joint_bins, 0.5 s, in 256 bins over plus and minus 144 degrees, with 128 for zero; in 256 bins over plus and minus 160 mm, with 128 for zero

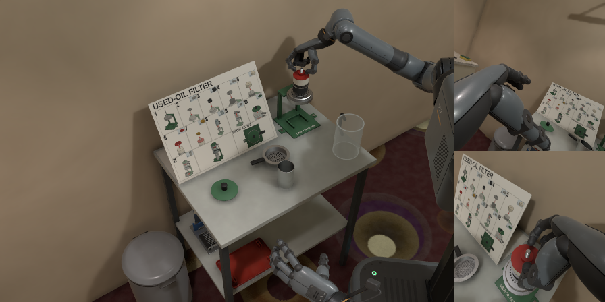R joints -7 50 27 120 60 -82 41, 494 -455 969, 11 42 -90, 90 -42 -8, 18, tips 18 22 108, 26 70 109, 6 44 73, -13 40 66. L joints -31 59 7 112 -19 37 132, 455 295 991, 23 -92 -31, -92 -10 -38, 96, tips 17 13 122, 29 -106 123, 6 -107 125, -18 -107 121. Torso joints 614. Base. Camera 478 924 1978, 15 -69 -71, -99 -16 -6

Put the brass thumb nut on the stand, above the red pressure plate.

131 132 133 126 133 123 128 42 128 129 128 128 128 129 128 128 128 128 128 129 128 128 128 128 128 128 128 255 128 128 128 128 128 128 128 128 128 128 128 128 128 128 128 128
